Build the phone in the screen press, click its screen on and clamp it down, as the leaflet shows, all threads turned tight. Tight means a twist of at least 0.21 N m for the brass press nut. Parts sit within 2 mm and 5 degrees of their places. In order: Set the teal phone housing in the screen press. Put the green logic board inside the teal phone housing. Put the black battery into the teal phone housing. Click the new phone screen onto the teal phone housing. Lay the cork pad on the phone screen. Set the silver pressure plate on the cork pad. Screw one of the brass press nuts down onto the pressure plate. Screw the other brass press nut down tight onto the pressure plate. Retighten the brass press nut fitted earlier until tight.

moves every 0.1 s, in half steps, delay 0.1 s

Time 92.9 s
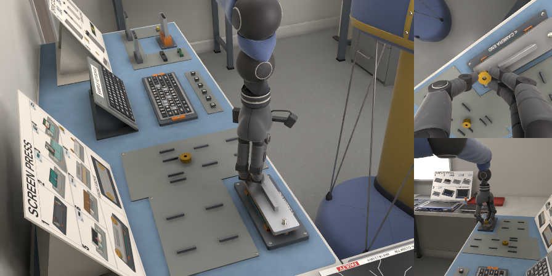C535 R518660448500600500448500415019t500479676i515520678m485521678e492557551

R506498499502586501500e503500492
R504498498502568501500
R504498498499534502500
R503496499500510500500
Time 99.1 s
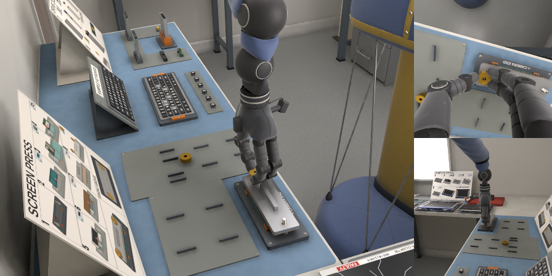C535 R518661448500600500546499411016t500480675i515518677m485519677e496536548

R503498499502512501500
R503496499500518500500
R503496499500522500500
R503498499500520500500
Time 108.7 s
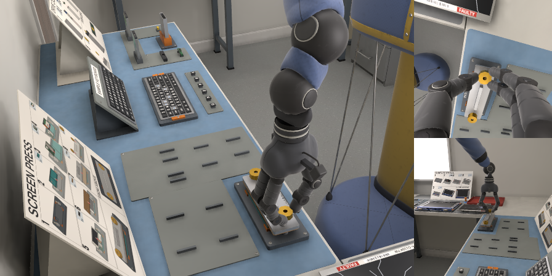C535 R530656411500600500411500454018t500480676i515521677m485520677e538513510

hold
R499500502
R499504502
R502506501
R502508501
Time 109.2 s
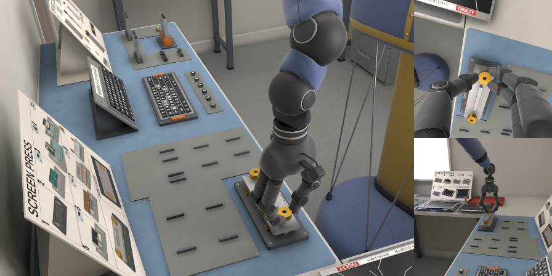C535 R530657411500600500411500454018t500480676i515521677m485520677e538514510

R502510501
R502510501
hold
R502498501
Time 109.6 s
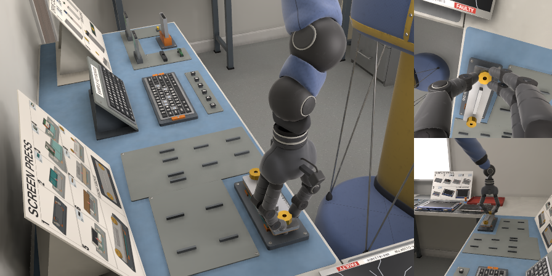C535 R530659411500600500411500454018t500479676i515521677m485520677e537515509

Rt500517493i500486495m500488496
hold
R502498501500508500500
R503498499500546500500
R503498499500588500500
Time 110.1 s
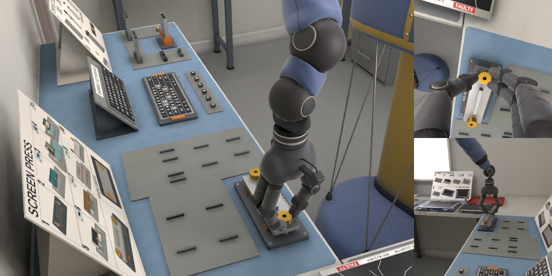C535 R530659411500600500408500461018t500480676i515521677m485520677e536517510

R501500498500606500500
R501500498500610500500
R501498498500612500500
R499498497500612500500
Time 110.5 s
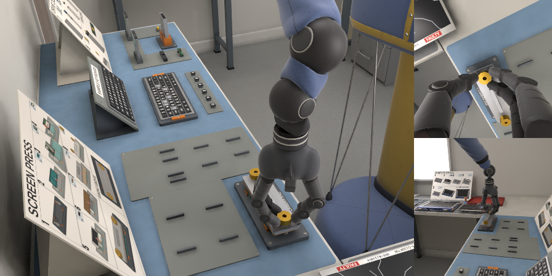C535 R530659410500600500408500539018t500480676i515521677m485520677e529527512

R499500497500608500500
R498498499500604500500
R498498499500606500500
R498500499501604503500
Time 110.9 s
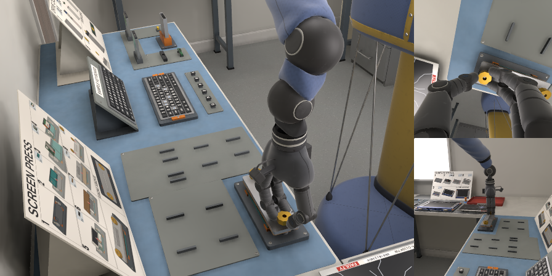C535 R529659410501600500466500594018t500480676i515521677m485520677e523538514

R499498502501606503500
R499498502500606500500
R499500502500602500500
R498500503500600500500
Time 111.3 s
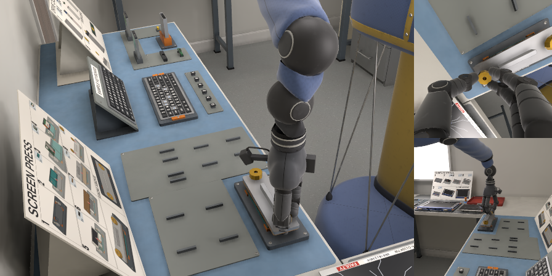C535 R528660410500600500544500590018t500480676i515521677m485520677e521547515

R499498504499600502500
R499498504499600502500
R501498503500600500500
R502498504502598501500
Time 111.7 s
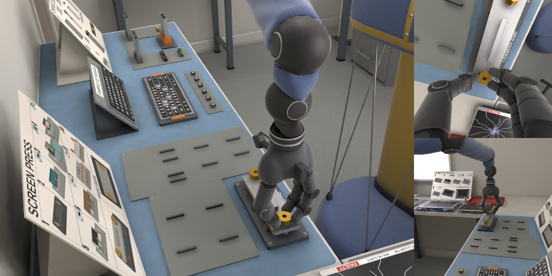C535 R528660410500600499594500534018t500480676i515521677m485520677e518555517

R502500504502596501500
R502498504500592500500e498522499
R502498504500592500500
R502500504501592503500
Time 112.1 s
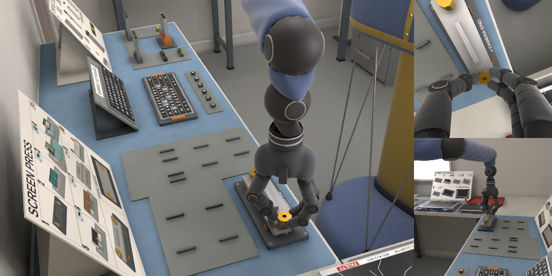C535 R528660411500600500593500462018t500480676i515521677m485520677e517560517

R505498503500592500500
R505498503500590500500e503494499
R503498502500592500500e503488495
R505498503502592501500
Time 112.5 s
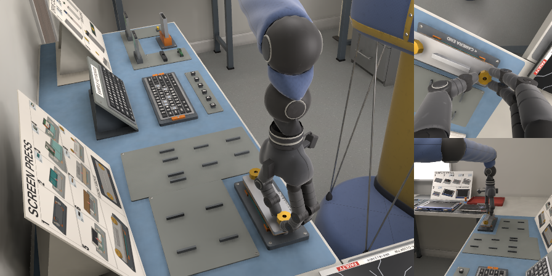C535 R528660411500600500547500412018t500480676i515521677m485520677e517559518

R506498502500594500500
R504498501500592500500e503498495
R504498501500592500500e504490493
R504498501502592501500
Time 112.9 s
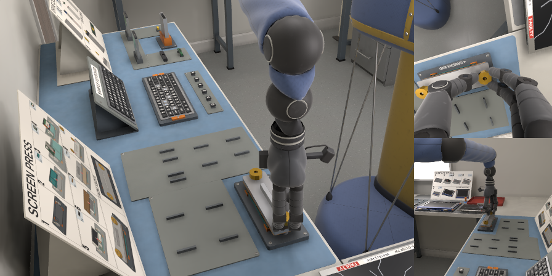C535 R529660412500600500478500403018t500480676i515521677m485520677e517559518

R504500501500590500500
R504498501499592502500
R503498499500592500500
R503498499500568500500
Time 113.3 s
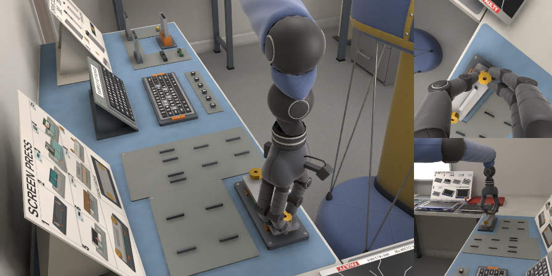C535 R529660411500600500420500440018t500480676i515521677m485520677e517561517

R503498499500530500500e504488493
hold
R502498501
Rt500515494i500487496m500489496
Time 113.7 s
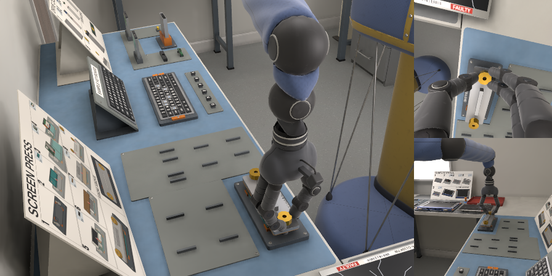C535 R530660411500600500409500459018t500480676i515520677m485520677e518559517

Rt500508497i500494498m500495498
R502498501500496500500t500500499i500501500m500501500e503492495
R501492503500470500500t500499500i500502500m500502500e507480497
R501484503500434500500t500498500i500502500m500502500e505470496
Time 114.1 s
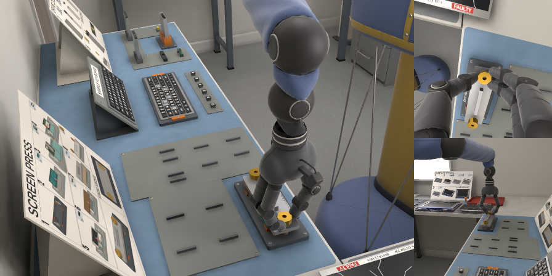C535 R529659411500600500413500450022t500478676i515523677m485521677e518556517

R501480503500410500500
R499482502500404500500
R502498504500404500500t500498500m500501500
R499494502500402500500m500502501e508470496
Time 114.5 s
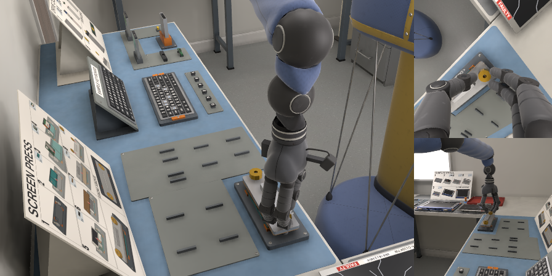C535 R529657412500600500467500406024t500476676i515523677m485523677e518549517

R497496501500400500500t500498501i500501501
R499498502500400500500e513468492
R499498502500400500500
R498496499500400500500
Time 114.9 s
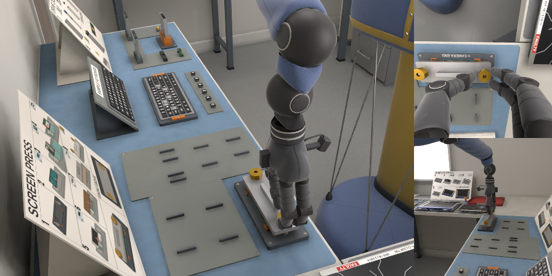C535 R528657412500600500542500409028t500474677i515524678m485524678e520541516

R498496499500400500500e520468487
R501498498500400500500
R501496498500398500500e525462488
R501496498500396500500
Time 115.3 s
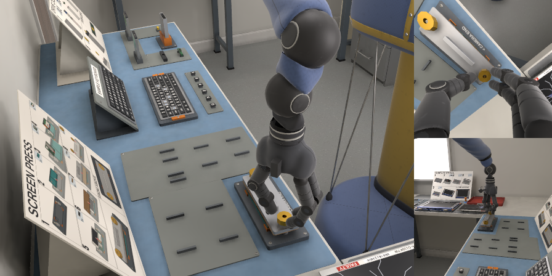C535 R528657411500600500594500465028t500474677i515524678m485524678e524532515

R501496498500394500500
R501498498500392500500e532462485
R501498498500390500500
R504496498500392500500
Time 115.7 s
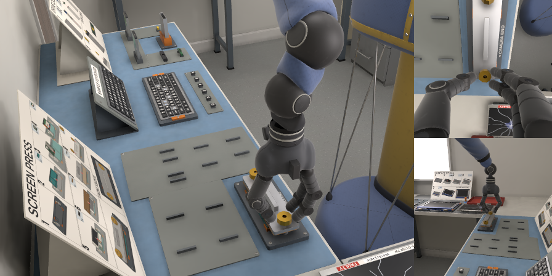C535 R528657410499600500589500545028t500474677i515524678m485524678e531522512

R506496499501390498500e539464485
R504496498498394499500
R504498501498406499500
R503498502500418500500e517492492
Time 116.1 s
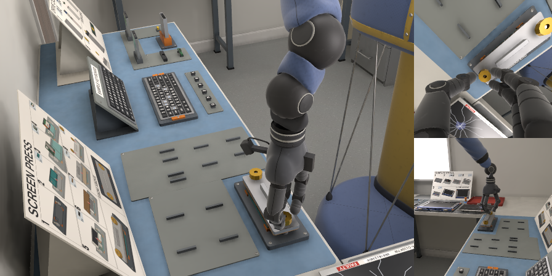C535 R528657410500600500531500595028t500474677i515524678m485524678e539514509

R503496502500422500500e507504493
R502498501500422500500e498508499
R503498502498420499500e493510500
R503498502498420499500e497508498
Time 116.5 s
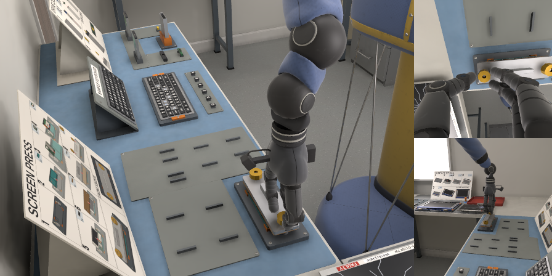C535 R529657410500600500472500596028t500474677i515524678m485524678e540513509

R503496502500420500500e499508497
R505496503500422500500e502504497
R505498503500422500500e505502496
R503498502500420500500e503506495
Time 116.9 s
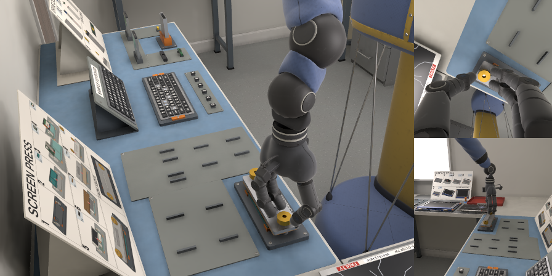C535 R529657410500600500422500563028t500474677i515524678m485524678e540512509

R502498504500420500500e494512498
R501500503500422500500e496510499
R501504506500422500500e498512496
R502506504500422500500e499514494
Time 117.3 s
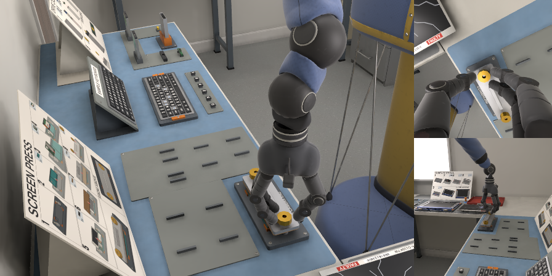C535 R530658411500600500400500506028t500474677i515524678m485524678e540513509

R502506504500422500500e502510494
R502508504500422500500e499514494
R502506504500438500500e499514494
R501502503500470500500
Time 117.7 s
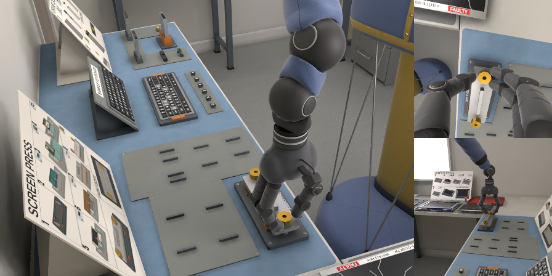C535 R530660411500600500412500453028t500474677i515524678m485524678e540514509

hold
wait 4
R502496501
hold
hold
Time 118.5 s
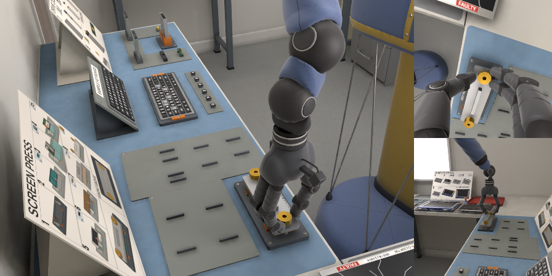C535 R529660411500600500413500451028t500474677i515524678m485524678e540513509

hold
R503496502500502500500t500501500i500499500
R503496502500504500500t500509497i500494498m500494498
R502498501500504500500t500504500i500497500m500497500
R502498501500512500500t500507498i500494499m500495499
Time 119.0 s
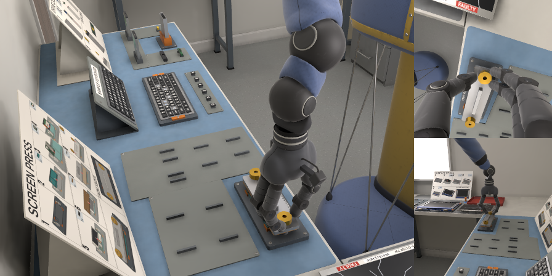C535 R530660411500600500412500453022t500478676i515523678m485522677e540514509

R503498499500550500500t500516494i500487496m500488496
R503498499500590500500t500525488i500480492m500480492
R501498498500606500500t500520491i500483493m500483494
R501498498500608500500i500482494
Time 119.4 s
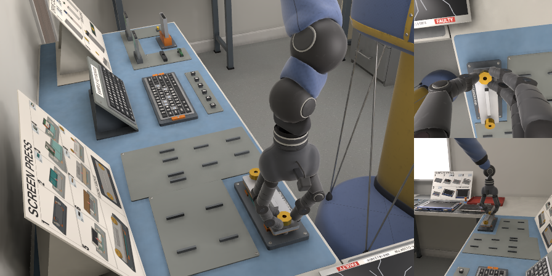C535 R530660410500600500400500508017t500481675i515521677m485520677e534520510

R501496498499610502500t500518493i500484495m500485495
R501496498499610502500t500517493i500485495
R498498499500610500500t500516494m500486496
R500498500500610500500t500515494i500487495m500487496
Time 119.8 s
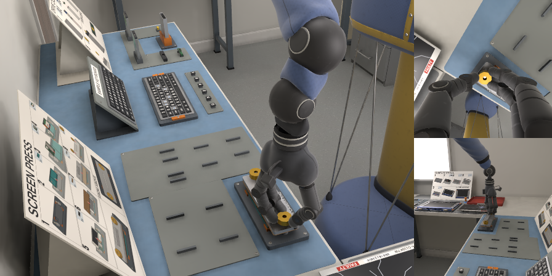C535 R529660410500600500440500580017t500480676i515520678m485520677e527530513

R500498500500608500500t500514494m500489496
R500498500500606500500t500513495i500489496m500490497
R499498502502606501500t500512496i500490497m500491497
R499498502502604501500t500511496
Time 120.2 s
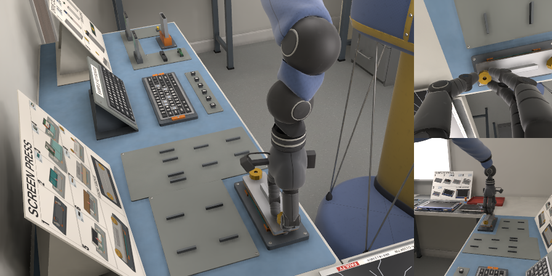C535 R529660410500600500517500599018t500480676i515520678m485520677e522541514

R499498502500602500500i500491497m500492497
R501498503500602500500t500511496
R501498503500600500500t500510496i500491497
R501498503502602501500i500492497e498530499
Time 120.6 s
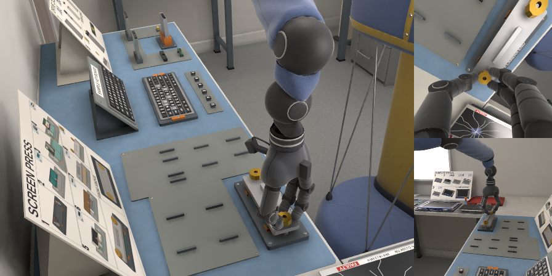C535 R528660410500600500581500558018t500480676i515521678m485520677e519550516

R502498504502600501500
R502498504501596503500
R502498504499594502500
R502498504500594500500
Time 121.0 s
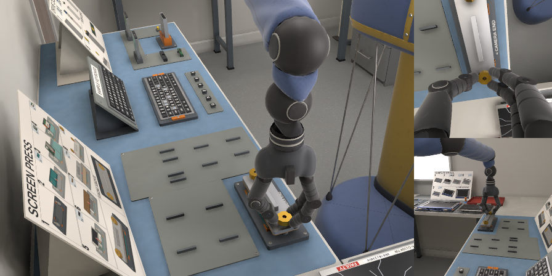C535 R528660411500600500599500487018t500480676i515521678m485520677e518555517

R502498504500592500500t500512496i500491497
R503498502500592500500
R505498503500592500500i500490497
R505498503500592500500e502494497
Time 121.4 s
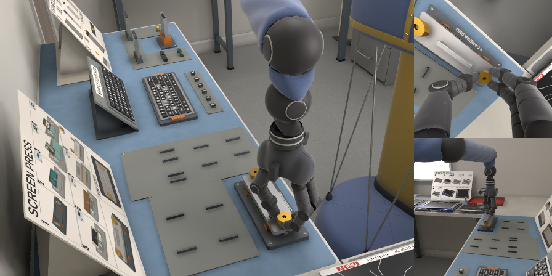C535 R528660411500600500567500425018t500480676i515520678m485520677e517561518

R505498503500590500500e502488497
R506498502500592500500e504500498
R504498501500592500500t500510496i500491497e503506495
R504498501500590500500i500492497m500492498e503506495
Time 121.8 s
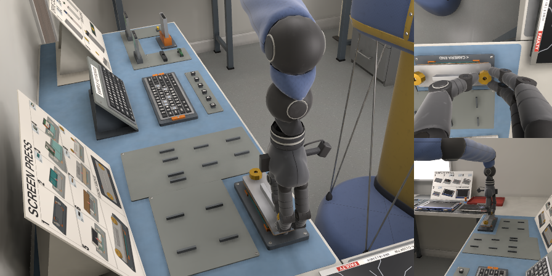C535 R529660412500600500503500400018t500480676i515521678m485520677e517559518

R504498501500590500500e503502495
R504498501500594500500e503502495
R504498501500592500500
R504498501500592500500
